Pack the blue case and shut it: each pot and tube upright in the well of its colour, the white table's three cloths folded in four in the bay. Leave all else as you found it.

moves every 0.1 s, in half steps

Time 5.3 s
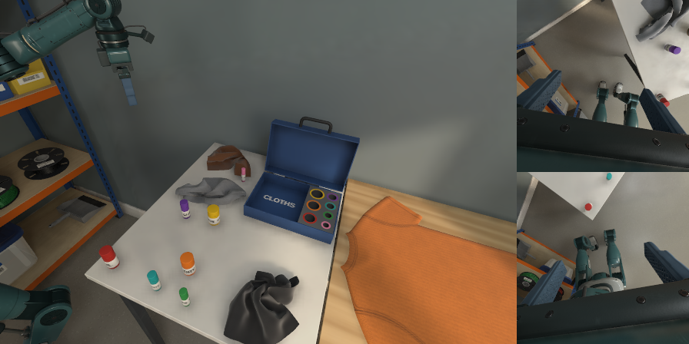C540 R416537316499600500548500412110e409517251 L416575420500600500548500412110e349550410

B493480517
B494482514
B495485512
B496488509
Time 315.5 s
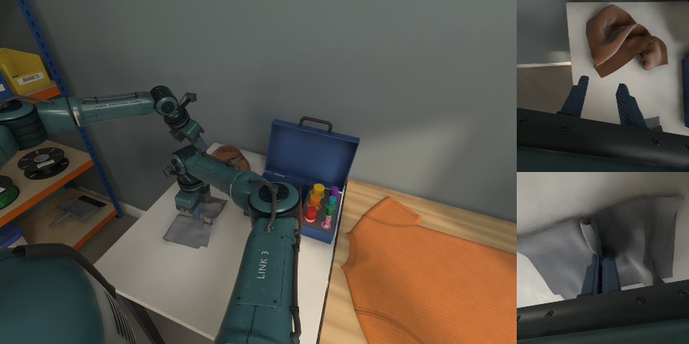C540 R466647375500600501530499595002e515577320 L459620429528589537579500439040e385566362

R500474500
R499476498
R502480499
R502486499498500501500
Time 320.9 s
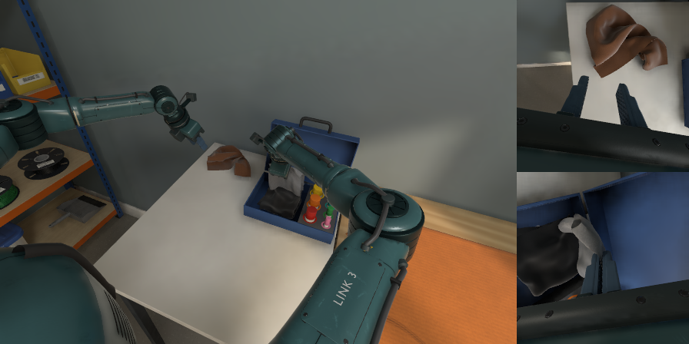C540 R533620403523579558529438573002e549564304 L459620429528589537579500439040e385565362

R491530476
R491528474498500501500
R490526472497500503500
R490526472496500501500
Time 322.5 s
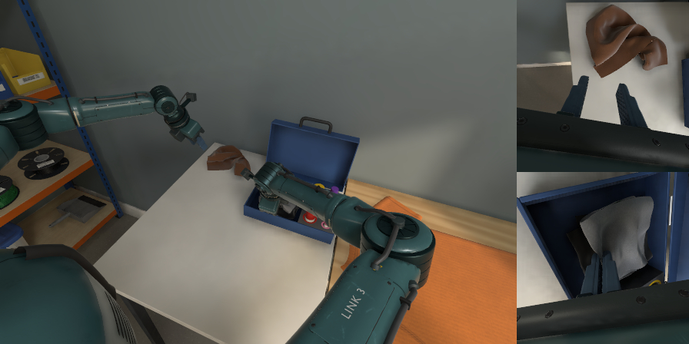C540 R526641385518587546532451581002e554571300 L459620429528589537579500439040e385566362

hold
hold
R499502498498500501500
R499506496496500501500
R498508494
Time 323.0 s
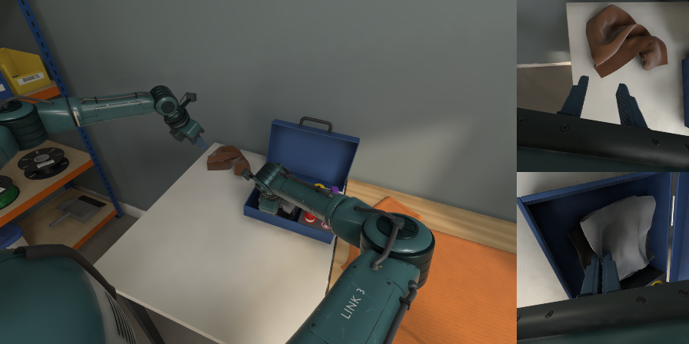C540 R525642385517588544532452582002e554571300 L459620429528589537579500439040e385566362

R498508494497500500500
hold
hold
hold
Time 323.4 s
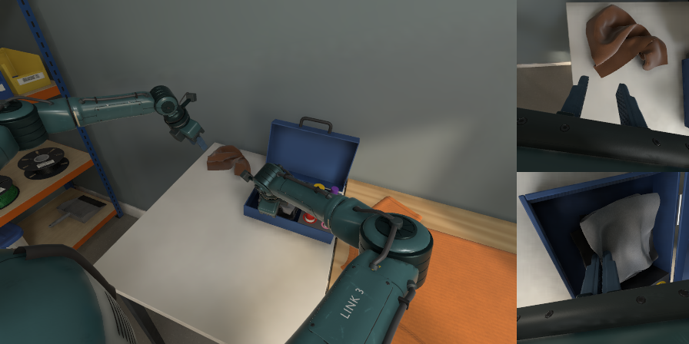C540 R525643384517588543532453582002e554572300 L459620429528589537579500439040e385566362

hold
R500500500500500500514
R500502500500500500512
hold
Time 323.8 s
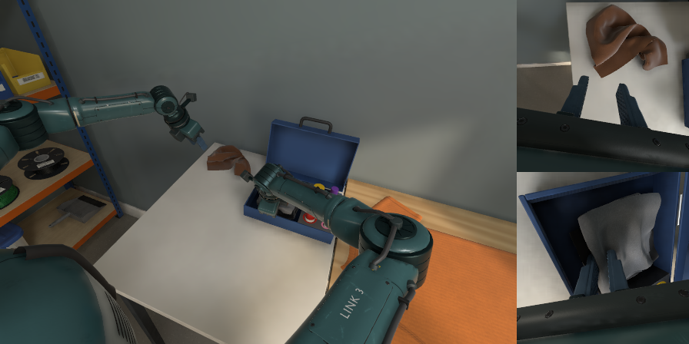C540 R525643384517588543532453582014e554572300 L459620429528589537579500439040e385566362

R500500500
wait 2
R499500498497500503500
R499498498493500504500
R499496498487500506500
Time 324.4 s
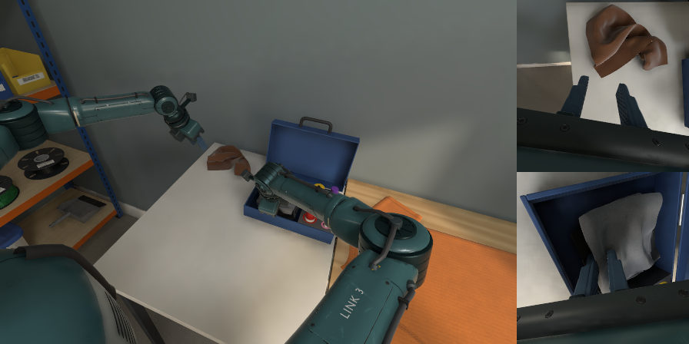C540 R525643383516590541533456583014e554572300 L459620429528589537579500439040e385566362

R499494496481500508500
R498494494476500509500
R496492493472500510500
R495490491471500512500
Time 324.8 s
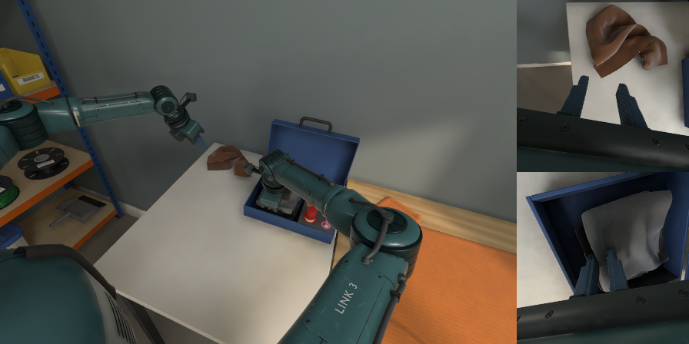C540 R525641382510596525536473589014e551571303 L459620429528589537579500439040e385566362

R495488488471500512500
R493484485473500512500
R492482481479500509500
R492480478487500506500
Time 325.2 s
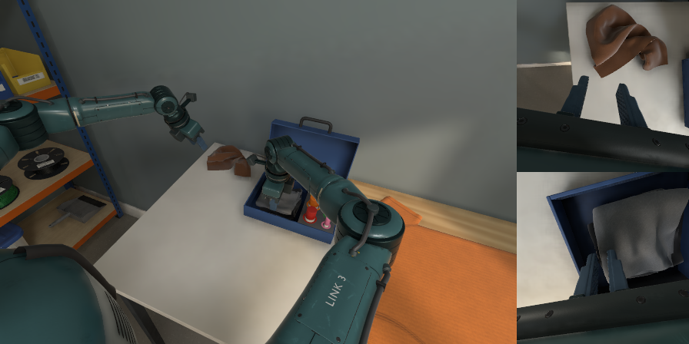C540 R523638379502600506537494593014e547571306 L459620429528589537579500439040e385566362

R492480478e509480495
R492480478
R493480480
R494476484
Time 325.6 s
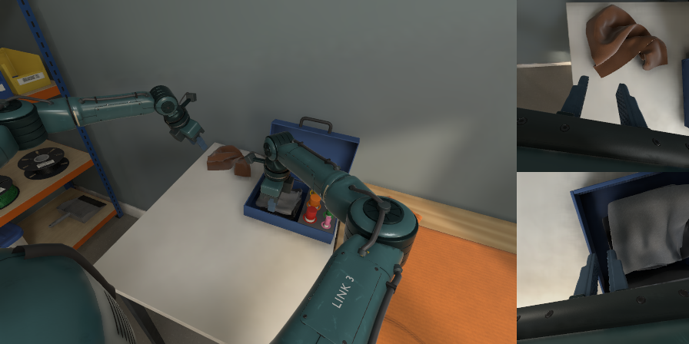C540 R521634374501600504537496593014e549568304 L459620429528589537579500439040e385566362

R495472488502500499500
R496470493
R499468496503500497500
R500468497
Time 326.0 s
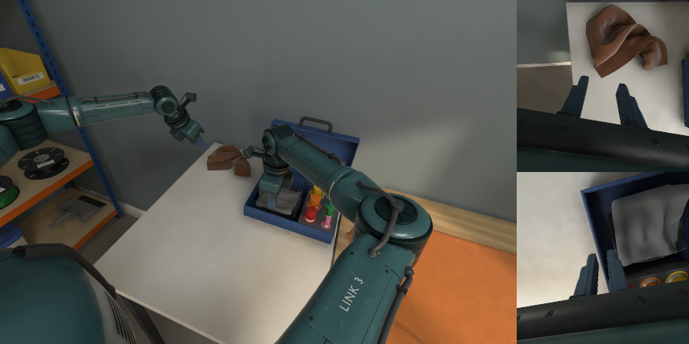C540 R521627373502600506537494593014e551564303 L459620429528589537579500439040e385566362

R500470497503500497500
R500472500
R500476500503500500500
R500484500
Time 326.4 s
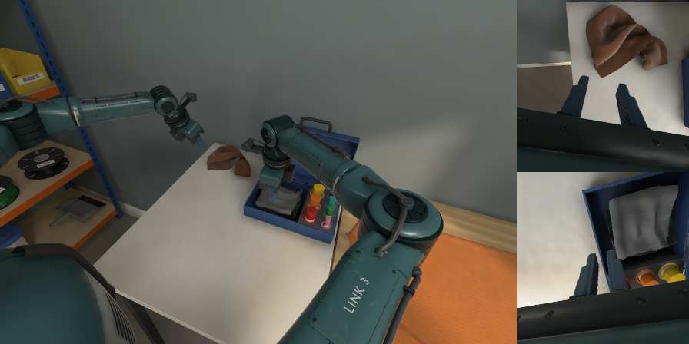C540 R521622373503600507537492593014e552562302 L459620429528589537579500439040e385566362

R500490500
R498494501
hold
R500500500
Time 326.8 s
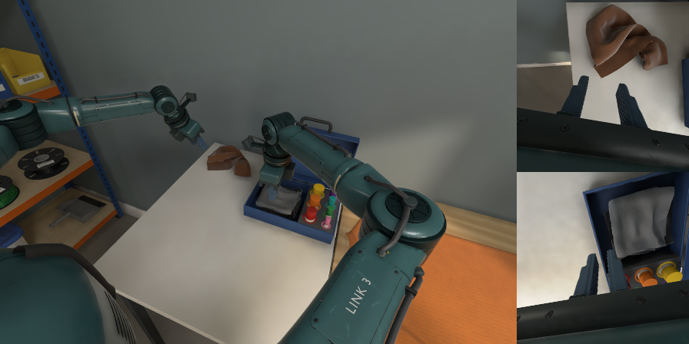C540 R520620373502600508537492593014e552561302 L459620429528589537579500439040e385566362

hold
L500502500500500500503
L501506502
L505512503
L509520508500502500500
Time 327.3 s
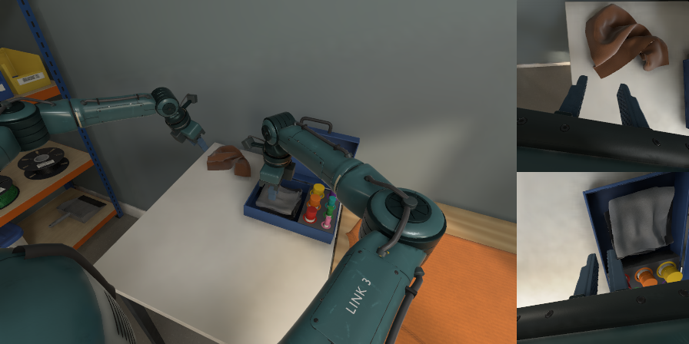C540 R520620373503600508537492593014e552561301 L459621429528589537579500439043e386566362

L515530511
L516542513499504498500
L517546514
L518548516498502501500
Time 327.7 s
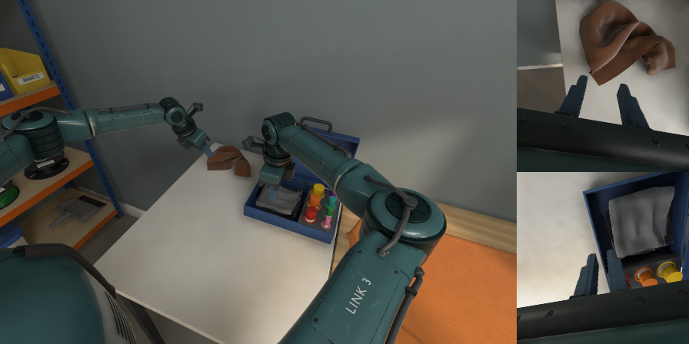C540 R521620373503600508537492593014e552561301 L463631432529589535578499437043e391571362

L521546516498502501500
L518546516500502500500
L517546514
L514544514
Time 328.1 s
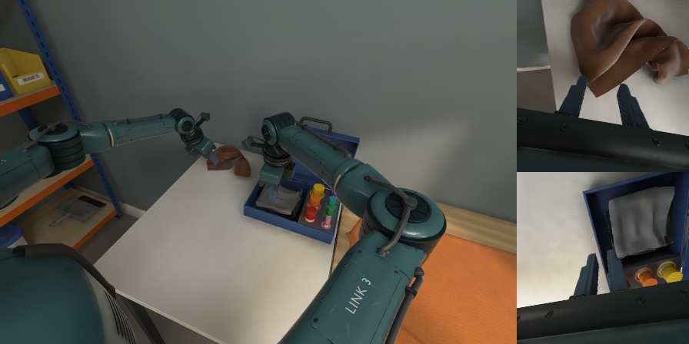C540 R520620373503600508537492593014e552561301 L467641436529589535577499436043e401578361

L513538513
L509526508
L507516505
hold
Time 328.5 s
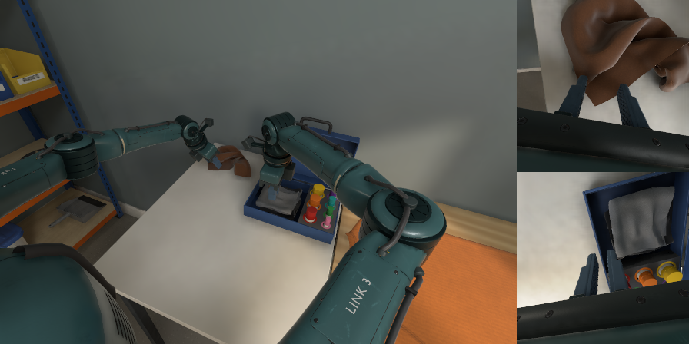C540 R521620373503600508537492593014e552561301 L469646437529589535577500436043e408582360

hold
hold
hold
L499500498500500500497
L499498498500496500497
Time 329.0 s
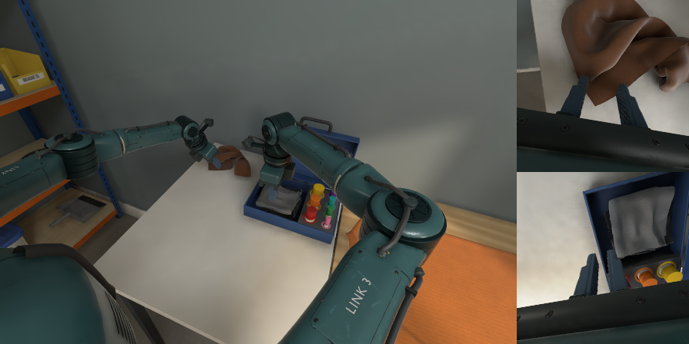C540 R521620373502600508537492593014e552561301 L469646437529589535577500437040e408582360

L497496497498492501500
L496496493498488501500e495484507
L497496490498484501500e492484506
L495498491500482503500
